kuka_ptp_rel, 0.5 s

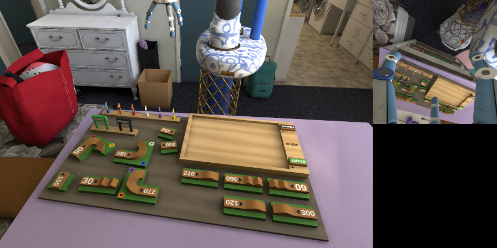R joints -4 -10 -49 127 -9 60 -130, 252 -225 312, 0 0 -100, 0 100 0, 142, tips 0 -82 147, 71 41 147, -71 41 147. Torso joints 577. Base. Camera 1152 30 594, -75 -14 -65, -19 98 0

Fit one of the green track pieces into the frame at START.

PTP_REL {A1 0.05, A2 -0.31, A3 0.22, A4 0.16, A5 -0.25, A6 0.04, A7 0.31}
SET_base({forward 88.2, left -83.2, turn_left 3.39})
